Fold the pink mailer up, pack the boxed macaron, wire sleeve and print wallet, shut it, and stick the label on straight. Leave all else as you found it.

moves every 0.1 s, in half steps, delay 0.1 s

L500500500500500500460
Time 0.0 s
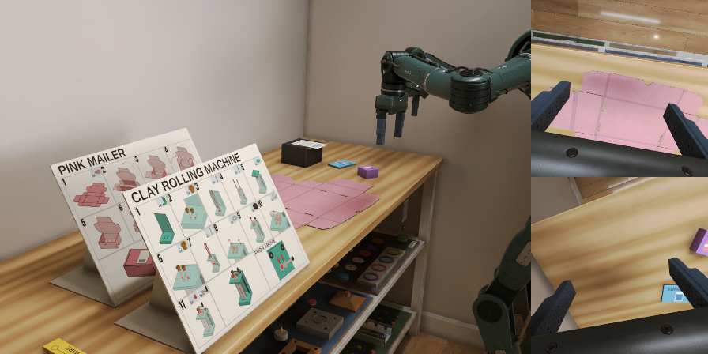C517 R631599744500600500440500420110e700572751 L589594635500600500440500420110e615548564

L494508519500502500460
L485522549500504500460
L479534579500504500460
L472542596500506500460
L471546605500506500460
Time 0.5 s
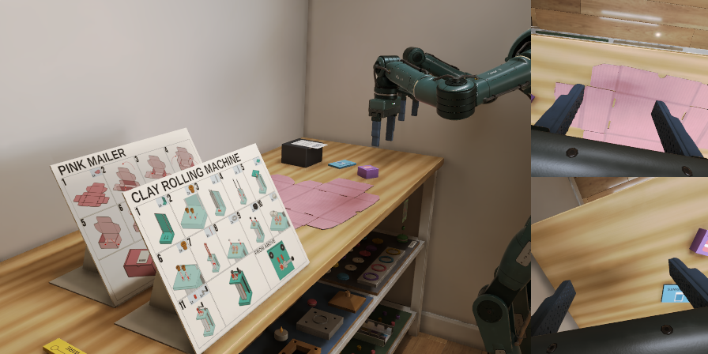C517 R631599744500600500440500420110e700572751 L585599647500600500438500422075e611553573

L469548608500506500460
L469546606501506502460
L469546608501506502460
L469546608501506502460
L468546608500508500465
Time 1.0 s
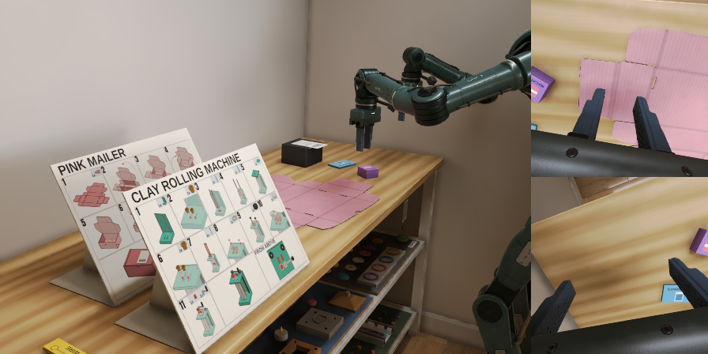C517 R631599744500600500440500420110e700572751 L578611675500600500433500425030e605563602

L471540595
L479532573501504502500
L485520543
L493508517503502501500
hold
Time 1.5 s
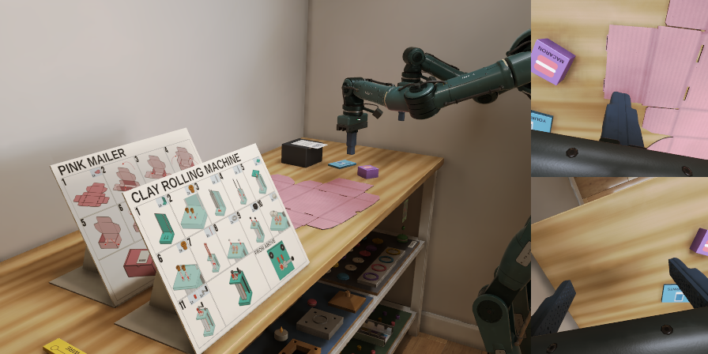C517 R631599744500600500440500420110e700572751 L572619694500600499430500428000e608563628

hold
hold
B500501500
B501504501
B503507502
B505511502
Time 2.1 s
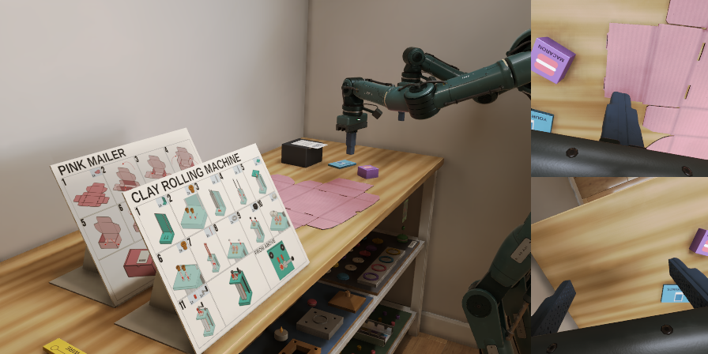C517 R631599744500600500440500420110e699572750 L572619694500600500430500429000e607563627

B506515503
B507519503
B508523504
B509526505
B510528506
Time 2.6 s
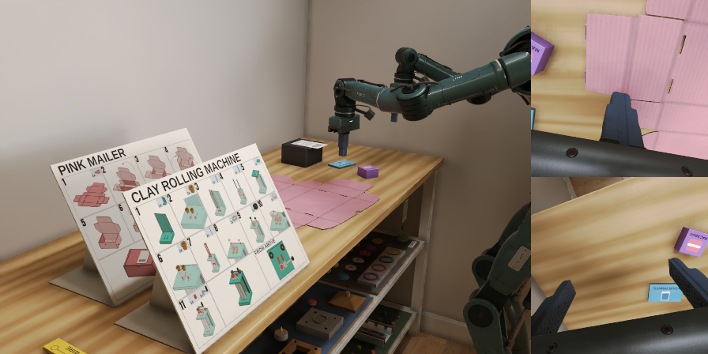C517 R621599737500600500441500419110e688572743 L562619686500600500431500428000e597563618

B511530506
B512533506
B512535507
B513537507
B513539507
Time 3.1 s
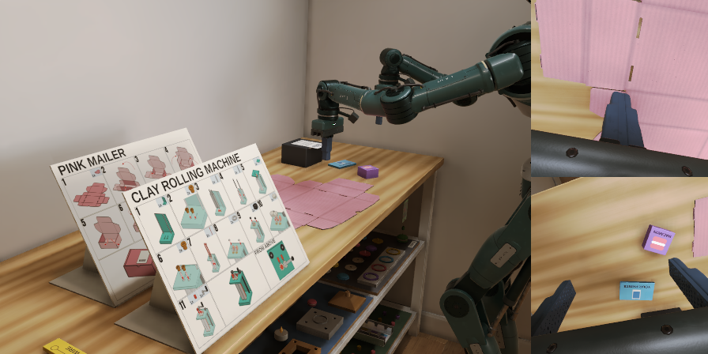C517 R605599726500600500442500418110e674572735 L548619674500600500433500426000e586563608

B514539507
B514540508
B514540508
B514540508
L500500500 B514539508
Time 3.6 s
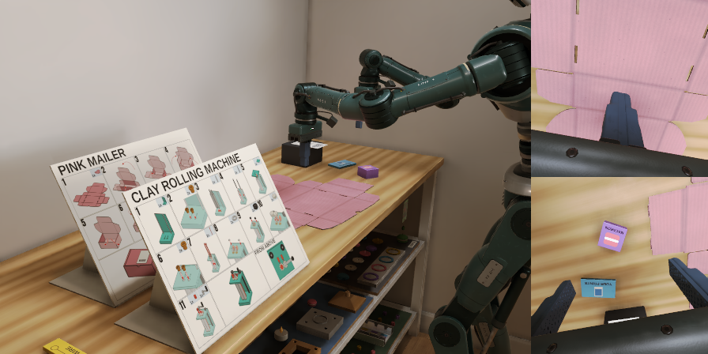C517 R585599710500600500445500417110e653572721 L529619656500600500435500424000e569563592

B514538507
B513537507
B513536507
B512534507
B511531506
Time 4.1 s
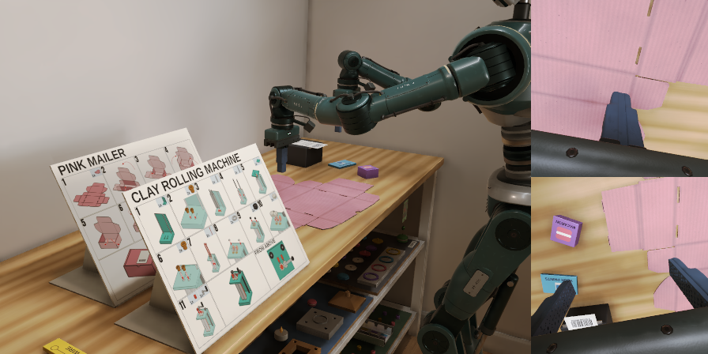C517 R564599693500600500447500415110e630572704 L510619638500600500437500422000e550563573

B510528505
B509526505
B508523504
B507519504
B506516503
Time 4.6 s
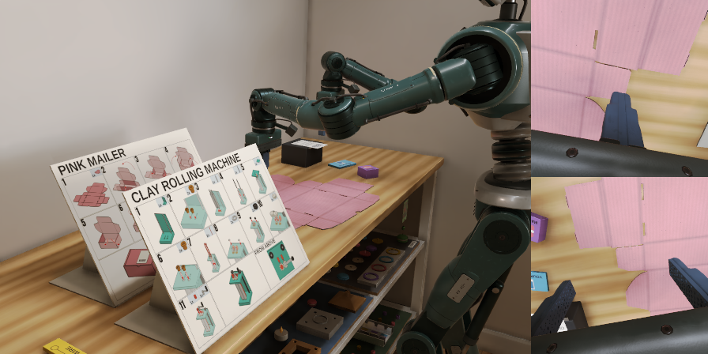C517 R551599681501600500449500414110e618572695 L498619625500600500438500421000e539563562

B505512502
B503508501
B502505501
hold
hold
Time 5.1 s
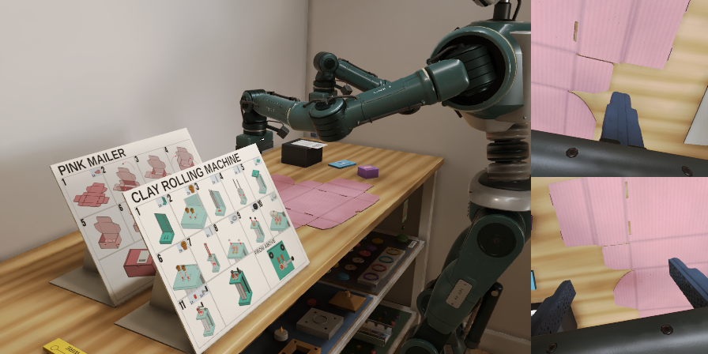C517 R546599678500600500449500414110e614572692 L493619621500600500439500421000e536563559

hold
hold
hold
R503528516500502500460e514500515 L494532499
R505560532500506500460e527498531 L489560498
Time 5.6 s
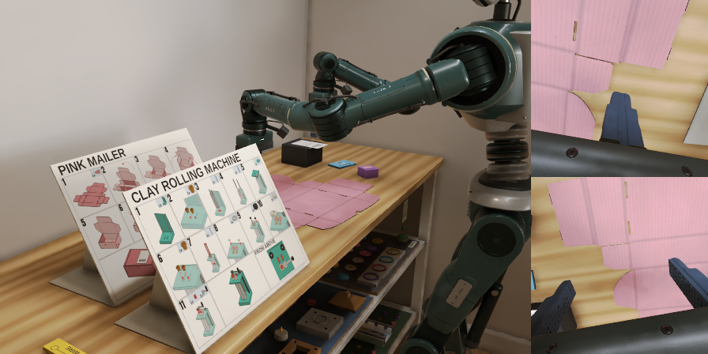C517 R546599678500600500449500414110e614572692 L493619621500600500439500421000e536563559

R508586547500510500460e536504533 L489570498
R509594551500510502460e535516521 L490556500
R512598553500510502460 L494532499
R511596551500510500460
R507578543500508500460
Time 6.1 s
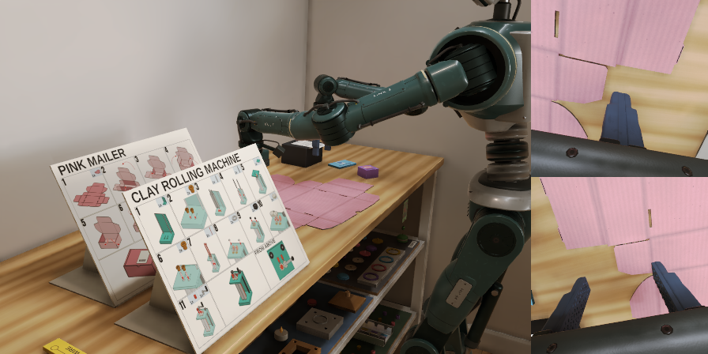C517 R548620689500600500443500418069e622575698 L491633621500600500439500421000e539567563

R505558532500506502460
R503530516500502502460
R501510506502500500460 L500500500
R500500500502500500467
hold
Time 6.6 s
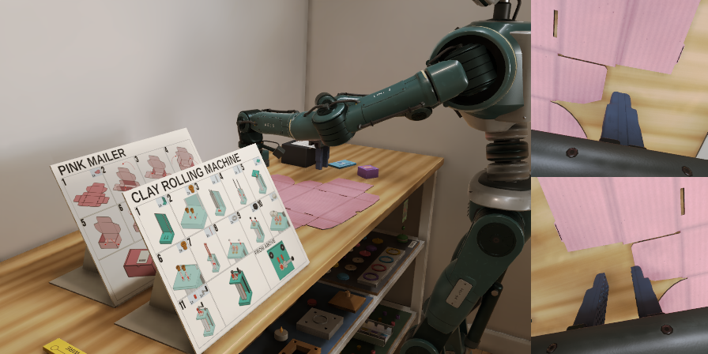C517 R549633696500600500440500420019e624578697 L491633621500600500439500421000e539567563

hold
hold
hold
hold
R498532498 L502530502500498500500
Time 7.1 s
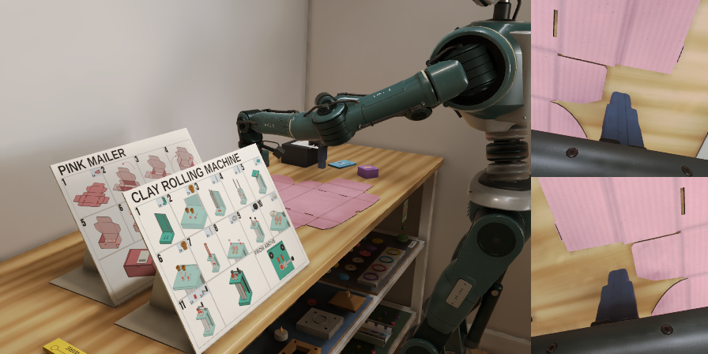C517 R549633696500600501439500420000e625578697 L491633621500600500439500421000e539567563

R495560497 L503558505
R494566493 L505564505
R494544493 L504544507
R491522488 L508524510
R489504486 L512504516
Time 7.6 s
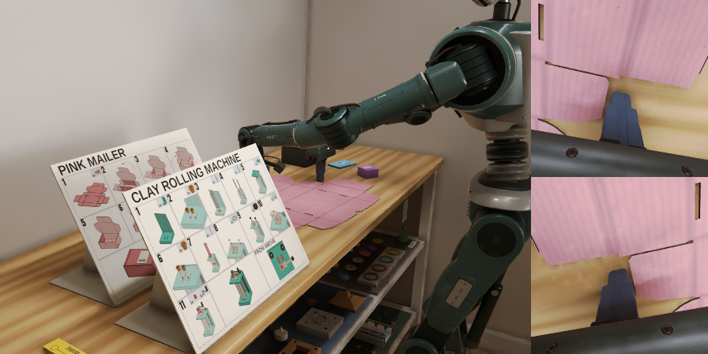C517 R548645694500600501439501421000e623581693 L492644622500600500440500420000e542570569

R486480483 L512480518500500500500
R492462490 L506462511
R500482500 L500482500
R508520510 L494520491
R503530505 L497532497
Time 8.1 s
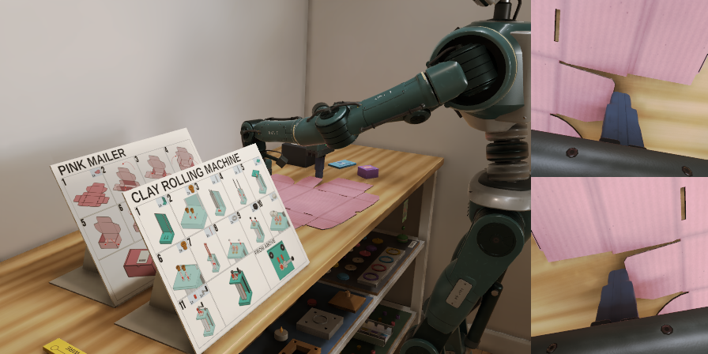C517 R548643694500600501439501420000e623581693 L492642623500600500440500420000e542570568

R492512492 L506512511
R488482482 L512482516
R488462484 L512464516
R480452476 L518452527
R474454467497500503500e482482500 L526456535
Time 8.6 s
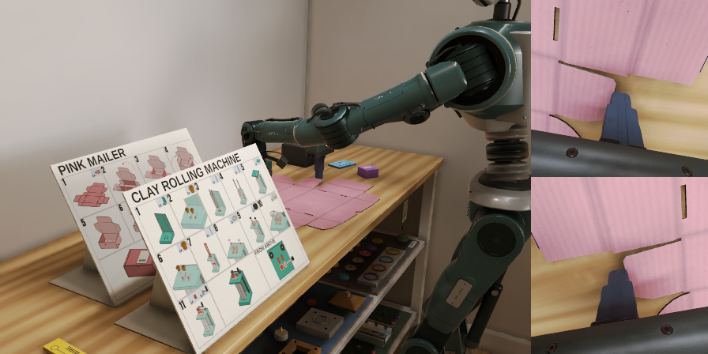C517 R547639692501600502439502421000e621580693 L494638624499600498440498420000e541569567

R465466454491498506500 L535466546509500494500
R459480445486498509500 L541482557514502489500
R454498438481498514500 L547500564517502484500
R457512446481500514500 L539514555519500484500e507508515
R463512453481500516500 L535512548519500486500
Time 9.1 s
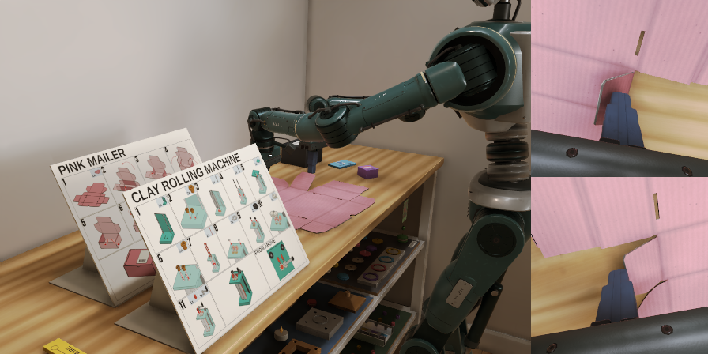C517 R539634682495600493440491421000e617578690 L501633635506600507440509420000e541569570

R468524456483500514500 L534522542518500488500
R472540465486500511500 L528540537514500489500
R478546474490500508500 L521548530512500491500
R488532482493500506500 L514532517
R497506497 L505506503
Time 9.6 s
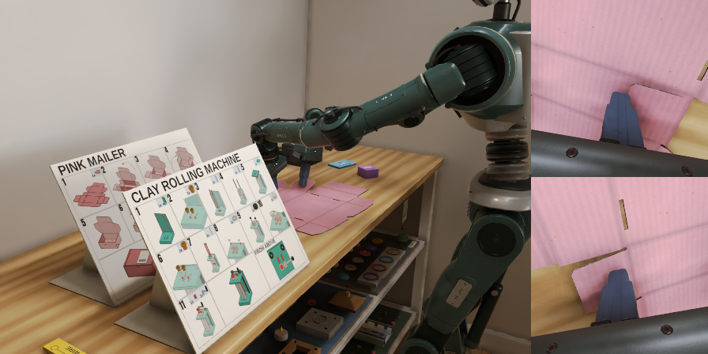C517 R531642672485597480441475423000e614581684 L508641645515597520442526423000e545572575

R506472511503500497500 L495480489495500503500
R515442523509500494500 L485450477489500506500
R523428530514500491500 L474430467488500509500
R534434534514500489500 L477434458486500509500
R561442528512500489500 L490440435488500509500
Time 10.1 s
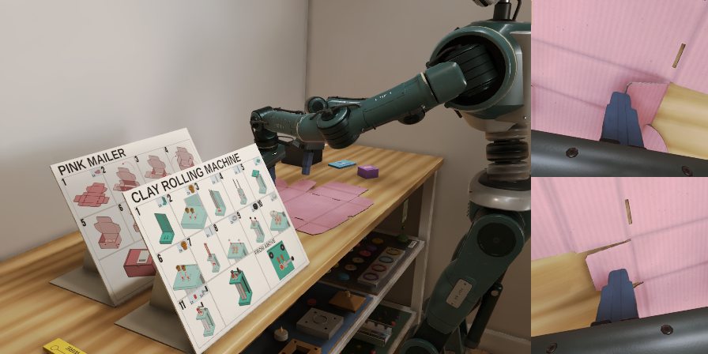C517 R535631676489598487440483422000e616579687 L505631640510598514441517421000e542570571

R590450517508500492500 L509450408491500506500
R610468499507500494500e580522550 L532466393493500506500e488506378
R617486483507500494500e585524541 L548484389493500506500
R621504472507500492500e586526528 L558502391493500504500
R618516466505500493500 L561514397493500504500
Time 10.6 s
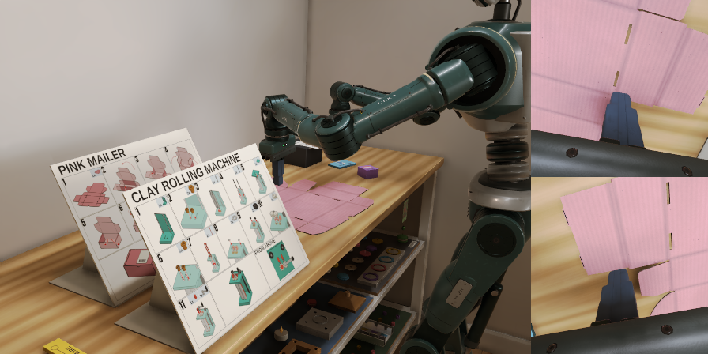C517 R564622677495600496440493420000e636584700 L513622612503600506440507420000e540571539

R608534462505500493500 L565530406493500504500
R598548460505500493500 L566546416493500504500
R574550463505500495500 L554550437494500501500
R549544471503500497500 L539542461496500501500
R523526485502500498500 L520526481
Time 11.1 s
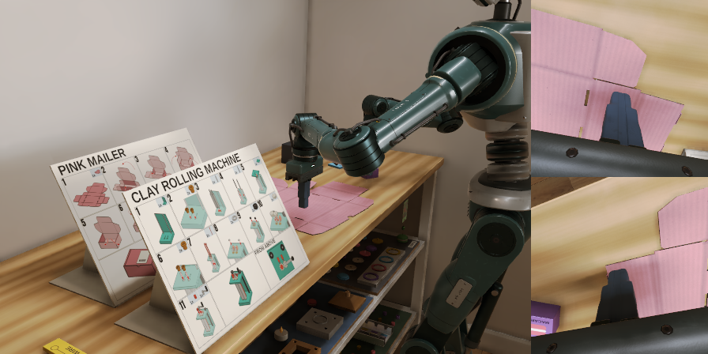C517 R585631668499600500440499420000e651589701 L527631594500600501440501420000e546572521

R507510496 L509510494498502500500
hold
hold
L489500535502500498500
R500500500 L478502570503500497500
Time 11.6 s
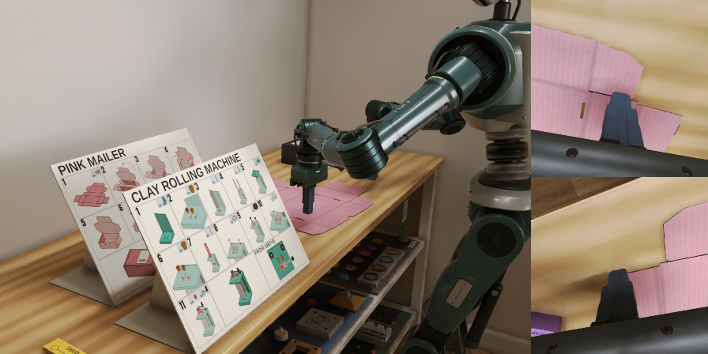C517 R587633667500600500439500420000e653590700 L528633595500600500440500420000e547574521

L472502598508500492500
R497500503 L469502609512500489500
R477498517 L465502614516500488500
R453496537 L466504618516502488500
R434494553500502500500 L464506618516502490500
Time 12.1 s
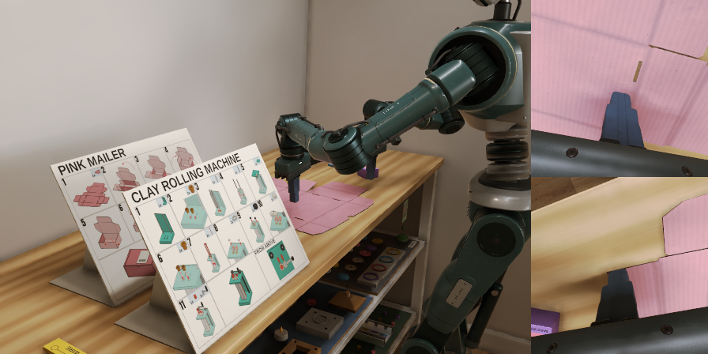C517 R584633669500600500439500420000e652590700 L521633620508599509440513421000e543577541

R425494559 L464506616516500490500
R428494557 L467508603513500493500
R433496551 L469512593509500496500
R437498549500502500500 L475520573505500497500
R430500554 L486534538
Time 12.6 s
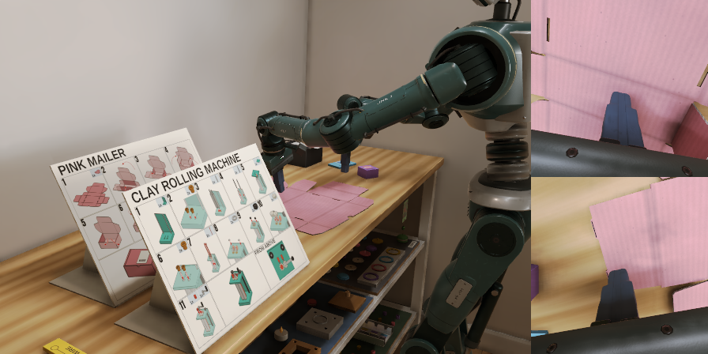C517 R564632685500600500438500421000e637584700 L512636649517597520441526424000e546572577

R428502555 L496542509
R440506546 L498536498
R462506531 L503520505
R483504516 L515508521
L528508535
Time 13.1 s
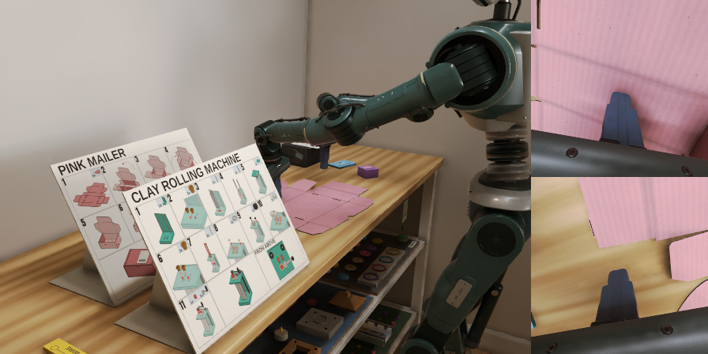C517 R551633695501600500438500421000e625579697 L512643651516597520441525424000e549571583

L539508549
L538508545
L526508527
hold
hold
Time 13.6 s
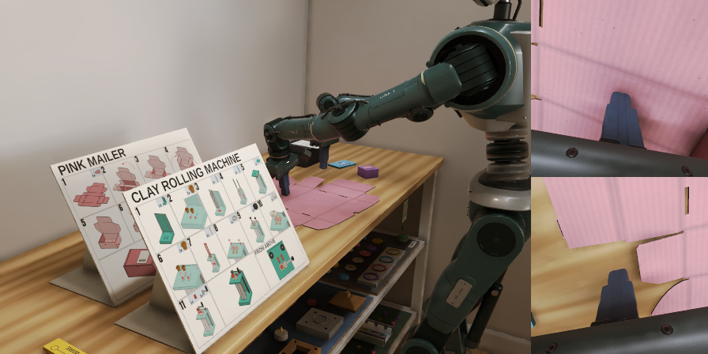C517 R551633695500600500438500421000e626579697 L518643659516597520441525424000e552570589

hold
R499530496500504500500
R496556493498506500500
R496558491498504500500
R494540493
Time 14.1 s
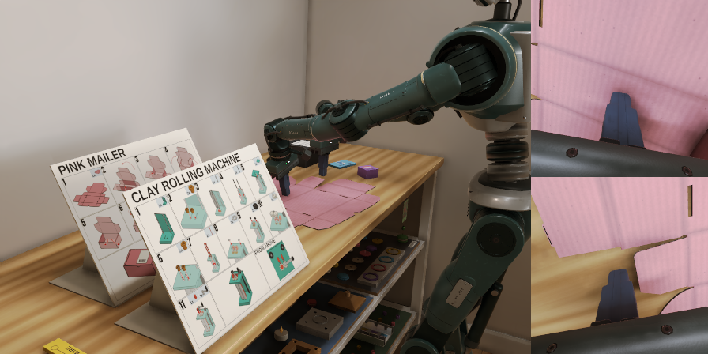C517 R550642694500600499436500423000e625582694 L518643659516597520441525424000e552570590

R489524488
R486508485
R487484486e490490502
R489464488
R484454481
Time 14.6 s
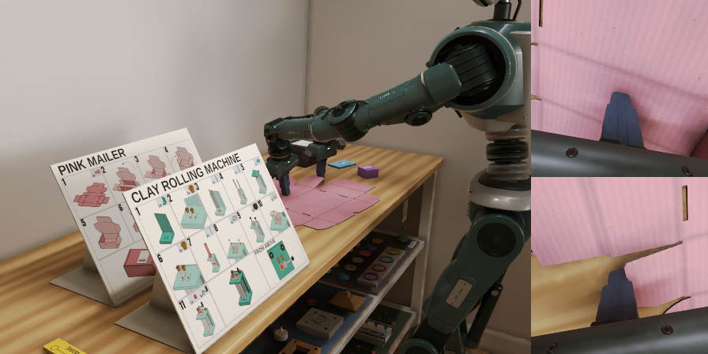C517 R548641691500600500436500423000e623581693 L518643659516597520440525424000e552571589

R478458476
R472466467495500505500
R465476461492500508500
R462490455486500511500
R461502453483500514500
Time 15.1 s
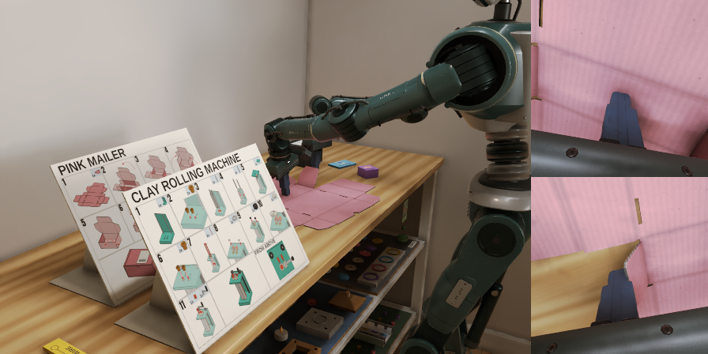C517 R541634684496600496436494423000e619579692 L518643659516597520441525424000e552571589

R464516457483500514500
R467530460485500514500
R470542466486500511500
R476548473490500508500
R486532485495500505500
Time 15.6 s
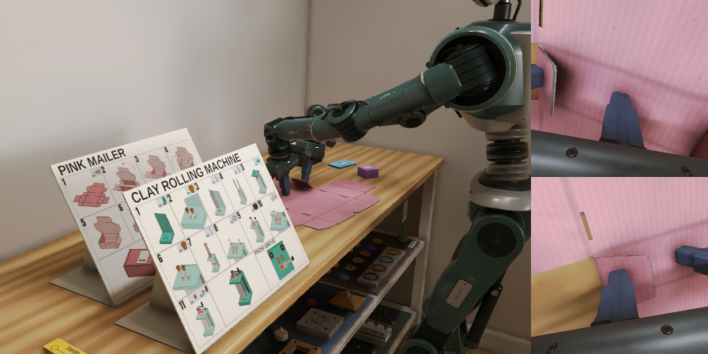C517 R532641672485597481438475426000e616582684 L518643659516597520441525424000e552571589

R495506495 L502504500
R506470509503500497500 L498486500
R514446519507500494500 L497468497
R520442524511500494500 L511460483e473512442
R521454522508500492500 L532468470e472526420
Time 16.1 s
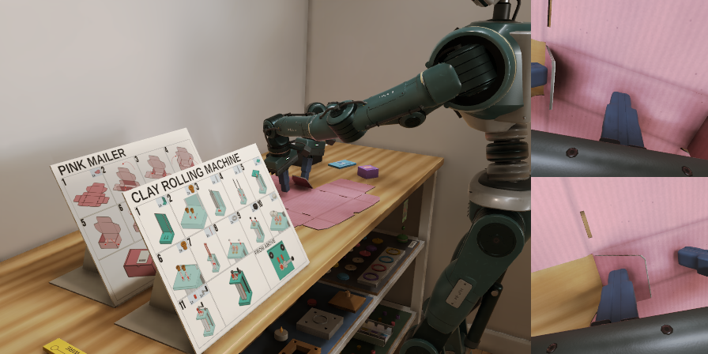C517 R534634675487598485437480425000e617581687 L519637658516597520441526424000e549571584

R519460522508500492500 L545474462500500500500
R541460518508500492500 L557476453
R574456512507500494500e553506544 L573478439
R602464500507502494500e574516549 L583486431
R615478485507500492500 L585494430
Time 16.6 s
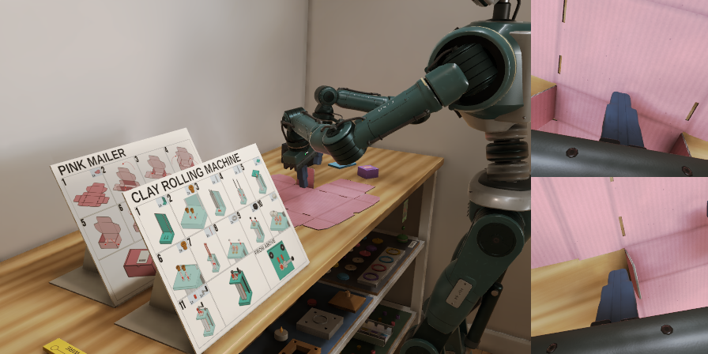C517 R549623679492599492436489424000e626581696 L535632644515597521441526424000e546580560

R618496470507500492500 L585510430
R615508465505500493500 L583520431
R612526459505500493500 L573536439
R603544455505500493500 L554548456
R583552457505500495500 L533550474
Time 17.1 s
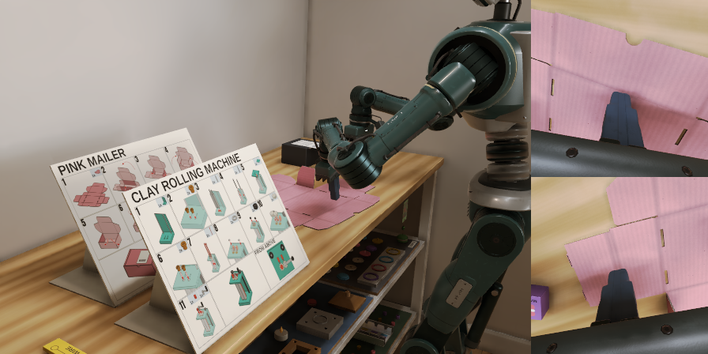C517 R576625671497600497436496423000e643587700 L554637629516597521441526424000e550586543

R556548465505500495500 L512536489
R532534479 L502520498
R512516489
L500506500
hold
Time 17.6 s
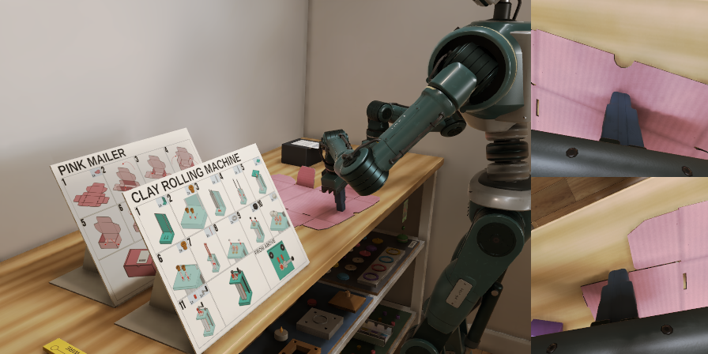C517 R587634664500600500436500423000e653592698 L556643627516596521441526424000e553589540

hold
R500518500
R500548500500498500500
R500560498
R495552497
R492532492
